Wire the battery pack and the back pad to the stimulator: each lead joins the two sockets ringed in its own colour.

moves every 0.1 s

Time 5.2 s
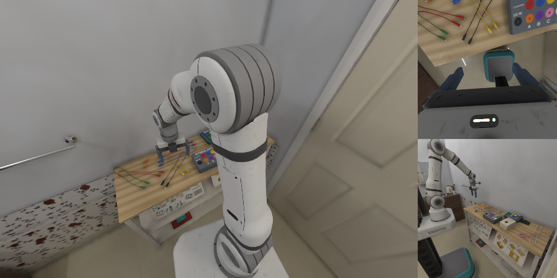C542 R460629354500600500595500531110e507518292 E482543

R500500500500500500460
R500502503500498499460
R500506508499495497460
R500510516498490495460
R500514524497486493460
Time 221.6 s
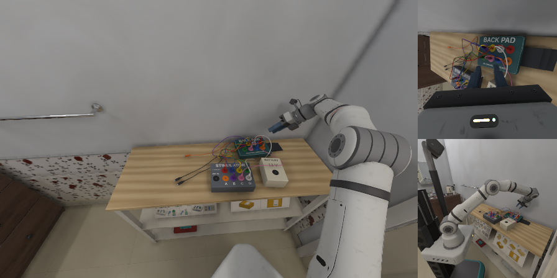C542 R583619390441579519580552531027e580553296 E546543

R446505497485513502500
R445505497485513502500
R444505497485513501500
R443506497485512501500
R443506497486512502500
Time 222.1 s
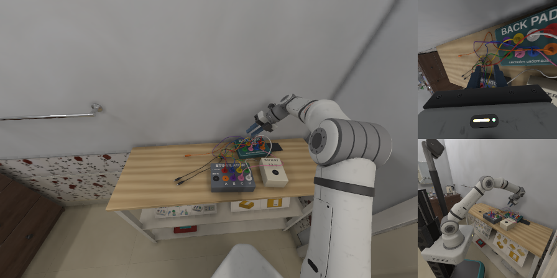C542 R552622389443581510581558493027e565548296 E546543

R444506497486513502500
R444506497485513501500
R444507497485513501500
R444507497485513502500
R444506496486513502500
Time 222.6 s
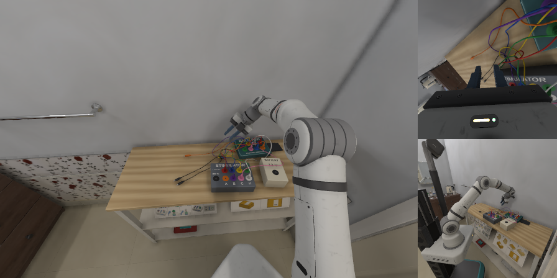C542 R522626387442581502574554460027e552549298 E546543

R444507497486513501500
R445508497485513501500
R446508497485513502500
R448509497485513502500
R449510498486513502500
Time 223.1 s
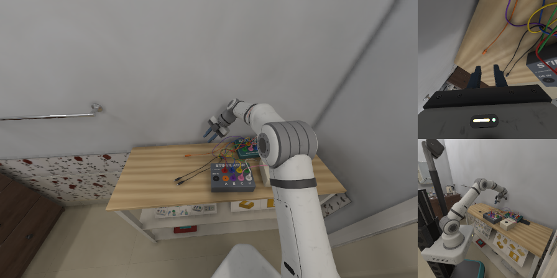C542 R496629386440580495562542434027e539554302 E546543

R452511498486513501500
R455512497485513501500
R462516497485514502500
R470521499486514502500
R477523499486513502500
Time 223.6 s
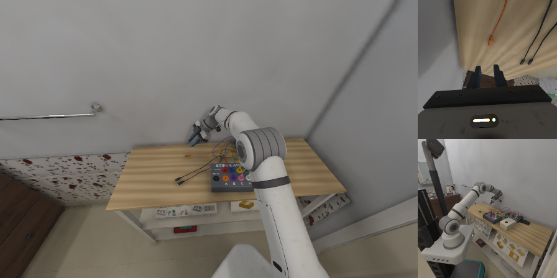C542 R474637385436576489542523412027e530563306 E546543

R483525499485513502500
R489525499486512501500
R495524500489510501500
R497518500493507501500
R500509500
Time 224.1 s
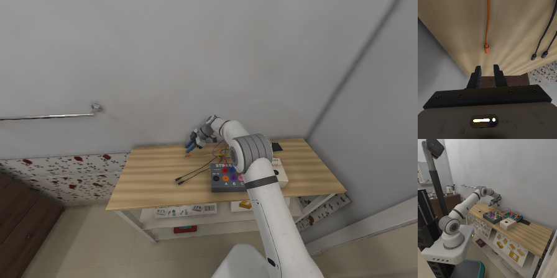C542 R467650385431571485521501402027e527572311 E546543

R500501500499501500500
hold
hold
hold
R500513499
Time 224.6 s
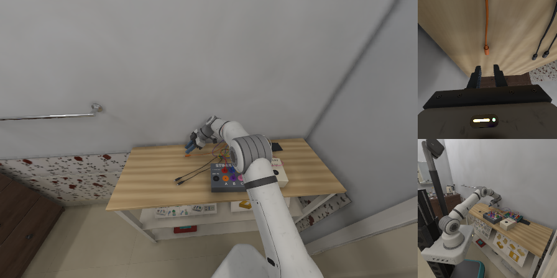C542 R467651385431571486520500402027e527572311 E546543

R500526499
R500528499
R500520499
R500512499
R500508500
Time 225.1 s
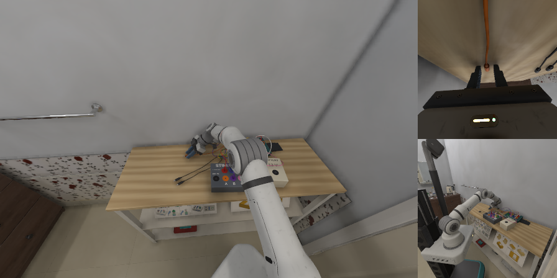C542 R467662385431571485521500402027e526577313 E546543

hold
hold
R500502500500500500473
hold
hold
hold
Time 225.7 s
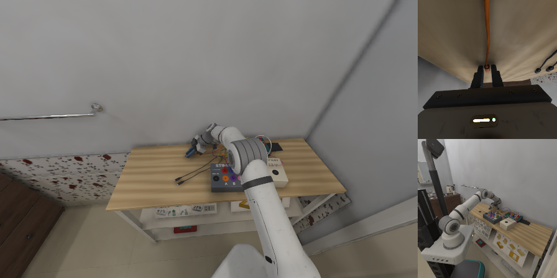C542 R467662385431571485521500402012e526578313 E546543

hold
hold
hold
hold
R500495500502498497500
R501487499505497494500
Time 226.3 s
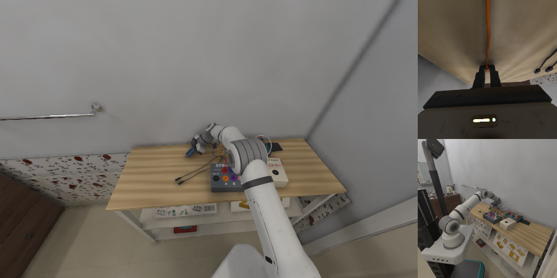C542 R467661385433573486522501403010e526577313 E546543

R503476497508495490500
R506470494510493487500
R511467491510492485500
R515466488511493485500
R518467484511493485500
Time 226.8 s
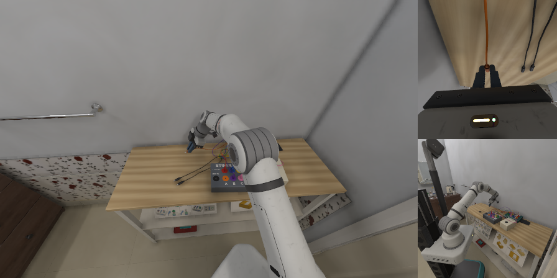C542 R472645380453588494535512407010e524560303 E546543

R520470482511492485500
R523474480511492485500
R524476479511492485500
R525478478510493485500
R527480478510493485500
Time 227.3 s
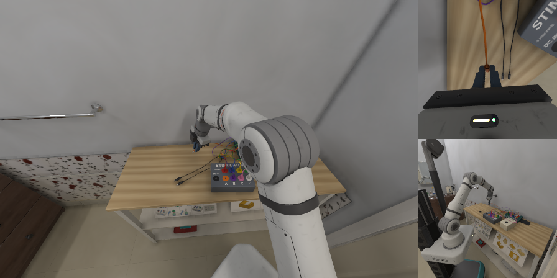C542 R484632370478597507551518416010e526541287 E546543

R528483477511492485500
R528485475511492485500
R528487475511493485500
R529489475511493485500
R530492474510493485500
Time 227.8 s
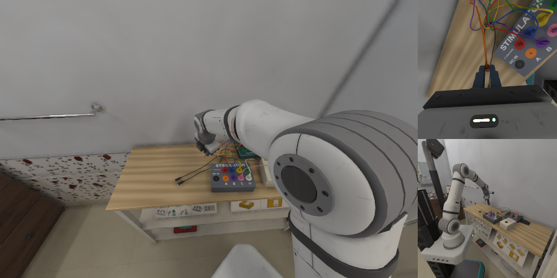C542 R499625357502597526567518428010e530527268 E546543

R530495474510493485500
R529499474511492485500
R530503474511492485500
R529509475511493484500
R527515478511493484500
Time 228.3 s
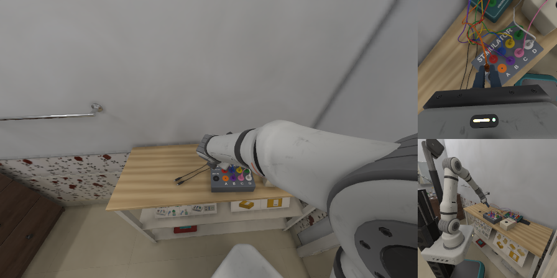C542 R514627343523586546580510441010e534520252 E546543

R522521482511493485500
R516524487510493486500
R508522493509493487500
R503518497508494490500
R501510500505497494500
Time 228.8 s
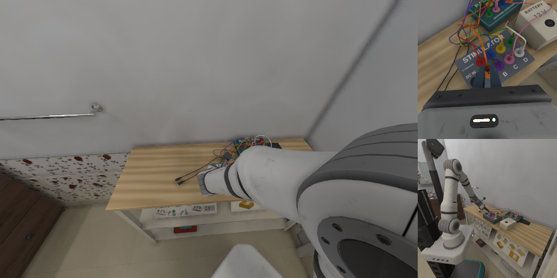C542 R520638338534571561587501452010e530521254 E546543

hold
hold
hold
R499507498
R499514497
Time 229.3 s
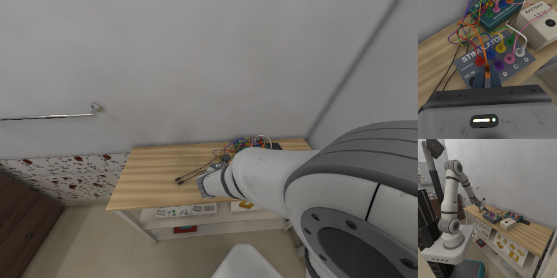C542 R520640338534571562587500451010e528522256 E546543

R499514498
R500509500
R500505500
R500504501
R500504500
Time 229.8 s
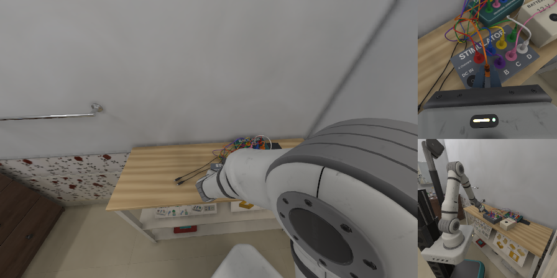C542 R520644338535570562587500451010e526524259 E546543

R500505500
R500504500
hold
hold
hold
R500504500
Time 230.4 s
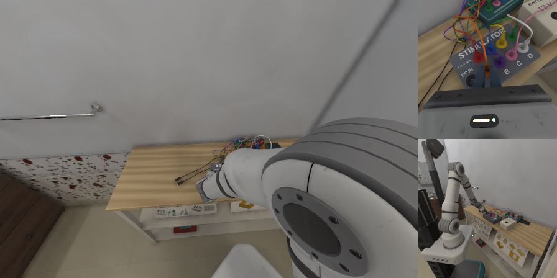C542 R520645338535570562587500451010e525525260 E546543

R500508499
R500511499
R500512500
R500509499
hold
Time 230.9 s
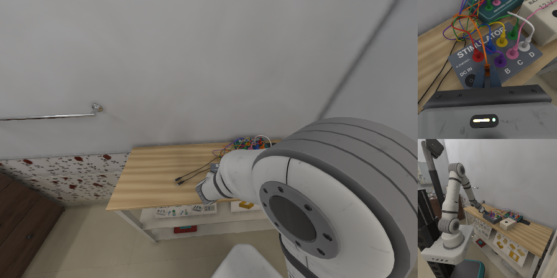C542 R520647338535569563587500451010e524526263 E546543

R500506499
R500503500
hold
R500502499
hold
hold
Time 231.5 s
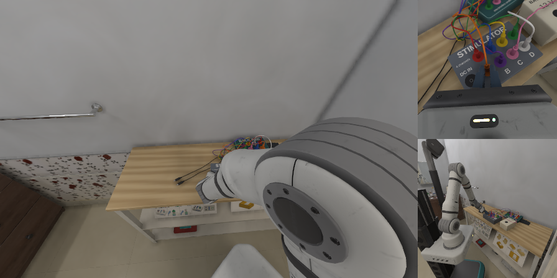C542 R520647338535570562587500451010e524526262 E546543

R500502499499500501510
hold
hold
R500501500
R498495496498500501500
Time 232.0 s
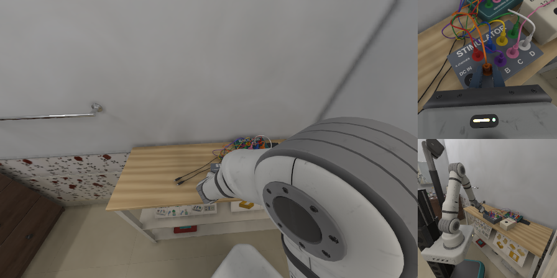C542 R520647337534571562587500451020e524526262 E546543

R494486489497501503500
R490473482494502506500
R488462477491503508500
R488453477489504510500
R490449479489504511500
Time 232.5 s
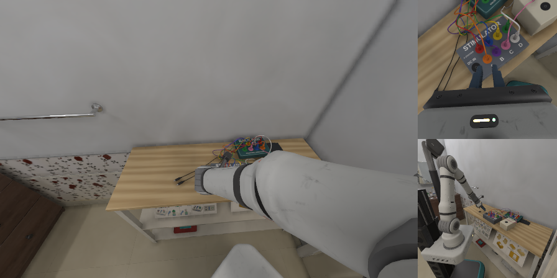C542 R514630328527582550585505447020e534518245 E546543

R493446484489504511500
R495445488488504511500
R494454493488504511500
R489469498488504511500
R484485504488504510500
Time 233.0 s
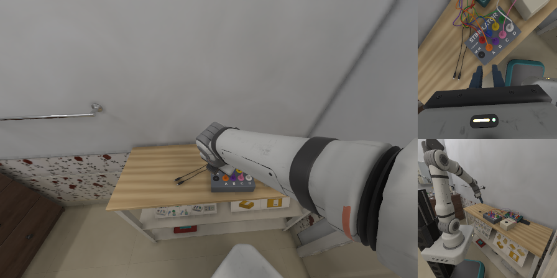C542 R510608323512594531579510440020e544515231 E546543

R479496507488504510500
R477505509488504511500
R476510511489504511500
R475514512489504511500
R474516512489504510500
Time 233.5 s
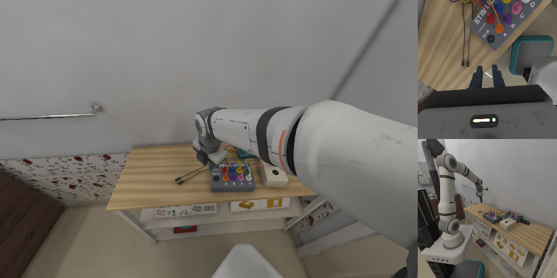C542 R498612329495599510573511432020e539517244 E546543

R474518513489504511500
R473519513489504511500
R473520513489504511500
R473521513489504511500
R474522513489504511500
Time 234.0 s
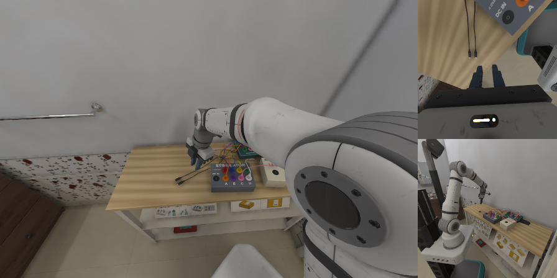C542 R484622336476597491565510425020e532524262 E546543

R475522513489504511500
R476523511489504511500
R478524511489504511500
R481526509489504511500
R485528508489504511500
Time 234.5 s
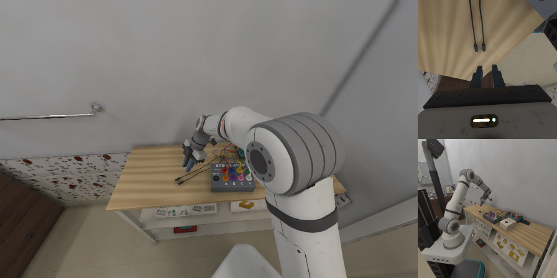C542 R472635341457587475558506419020e526535280 E546543

R489529505489504511500
R492529504489504511500
R494528502490503510500
R497526502492503508500
R499518501494502506500
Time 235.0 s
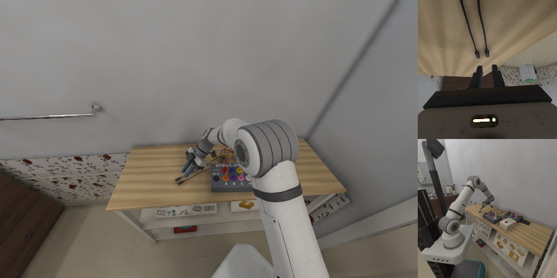C542 R469649343441572464553500415020e525548294 E546543

R500509500
hold
hold
hold
R492513494
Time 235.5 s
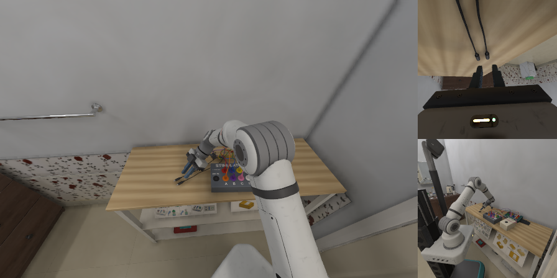C542 R469651343440571463553500415020e525550296 E546543

R485526489500499500500
R484528489
R489520493
R495512496
R498508498
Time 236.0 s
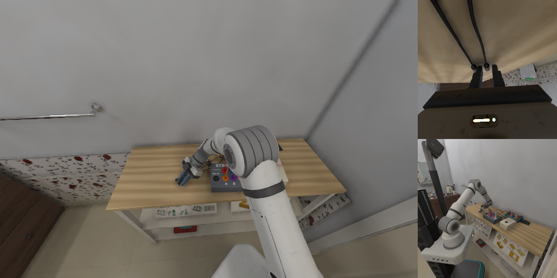C542 R463662339440571462553500415020e521555298 E546543

hold
R500501500
hold
R500501500500500500479
hold
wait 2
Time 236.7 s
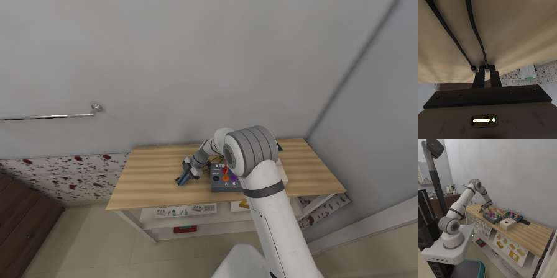C542 R463662339440571462553500415012e520556299 E546543

hold
hold
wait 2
R500496501503499497500
R500490501506498494500
R502481500510497491500
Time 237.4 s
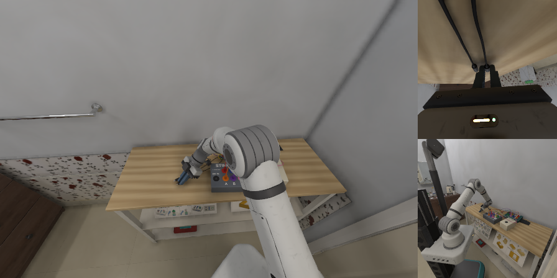C542 R463660339444574464555501416010e520553296 E546543

R504476499513496488500
R507472500514495487500
R510471500514495486500
R513471500514495486500
R516472500515495486500
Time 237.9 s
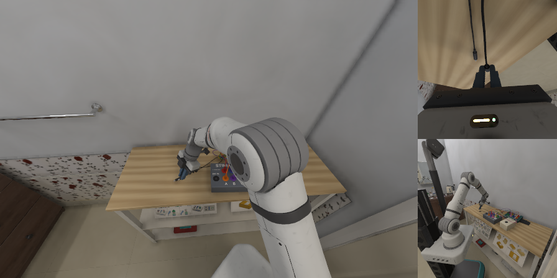C542 R467646339465592481562508422010e520539282 E546543

R519475500515495486500
R521477500514495487500
R523480499514495487500
R526482499514496486500
R527484499514495486500
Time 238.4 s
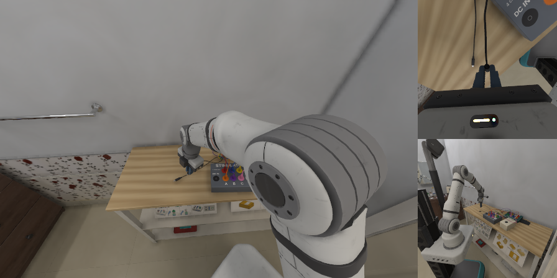C542 R478635339489599504571511430010e524528267 E546543

R528487500514495486500
R530490500515495486500
R531493499515495486500
R531496499514495486500
R531499500514496486500
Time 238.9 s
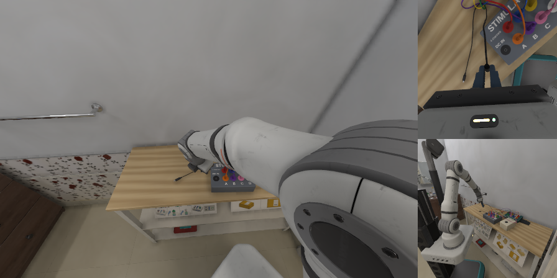C542 R492630338510596527579510439010e528522256 E546543

R531504500514496486500
R529508499515495486500
R524514499515495486500
R518517500514495487500
R510517500512496489500
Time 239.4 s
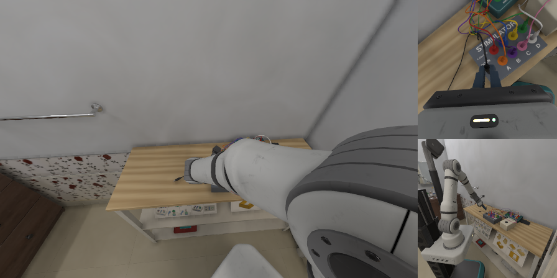C542 R507636338530579554586503448010e527522254 E546543

R505513501510497491500
R501507500506498494500
hold
hold
hold
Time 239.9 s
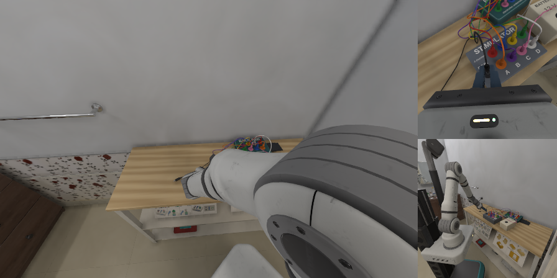C542 R508639338535571562587500451010e522524257 E546543

R500508500
R499515500
R499515500
R499509500
R501505500
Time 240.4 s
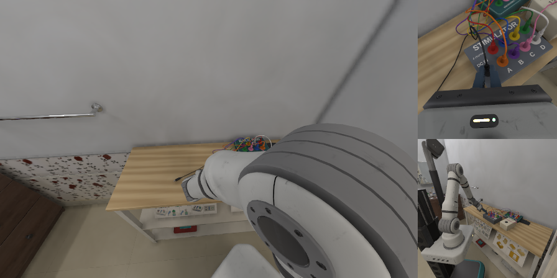C542 R508644338535571562587500451010e520526260 E546543

R501504501
R501504501
R500504500
R500504500
hold
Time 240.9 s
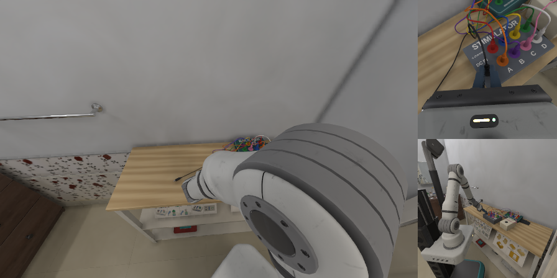C542 R508646338535570562587500451010e519527261 E546543

hold
R500505501
R500508500
R500510500
R500511500
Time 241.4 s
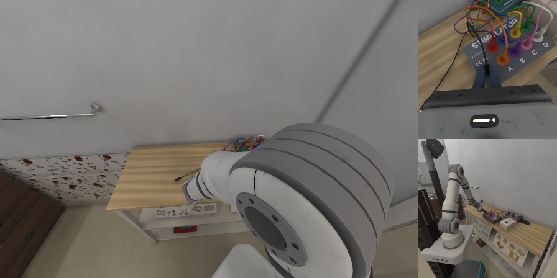C542 R508647338535570562587500451010e518528262 E546543

hold
hold
R500507500
R500504500
R500503500
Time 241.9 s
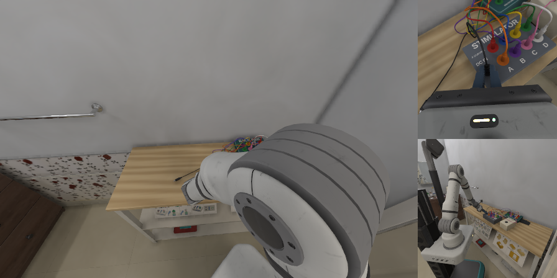C542 R508647338535570563587500451011e518528262 E546543

hold
hold
R500503500499500501510
R500503500499500501509
hold
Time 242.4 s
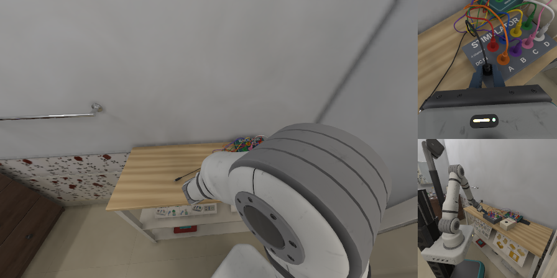C542 R508648338534571562587500451019e518528262 E546543

hold
R498494496499500501500
R494486489497501503500
R490474482494502506500
R488462477491503509500
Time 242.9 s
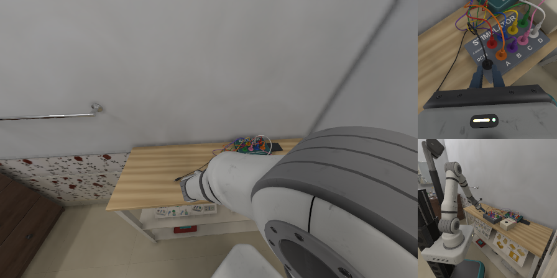C542 R505640333531576557586503449020e522524256 E546543

R488454477489504510508
R490448478488504510500
R492446483488504511500
R495445487489504511500
R495454493489504511500
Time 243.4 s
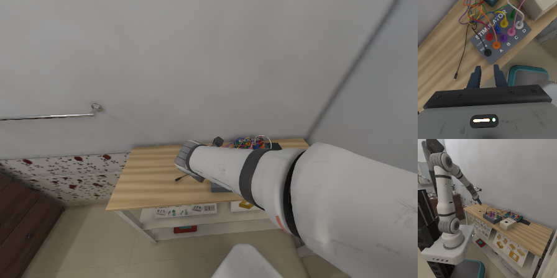C542 R501613323518590539581508443028e538516237 E546543

R491470500488504510500
R487486506488504510500
R483497510488504511500
R481504512489504511500
R480510514489504511500
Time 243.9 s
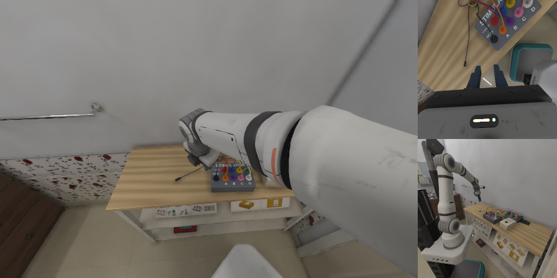C542 R493609327502598519575511435028e537517241 E546543

R479514515489504511500
R478516516489504511500
R478518516489504510500
R477519516489504510500
R478520516489504511500
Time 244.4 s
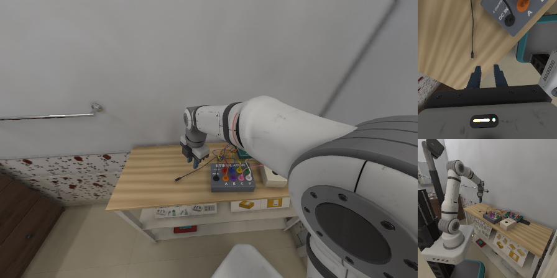C542 R483617335486599501569511428028e530523258 E546543

R478521516489504511500
R478522516489504511500
R479522516489504511500
R480523515489504511500
R482524513489504511500
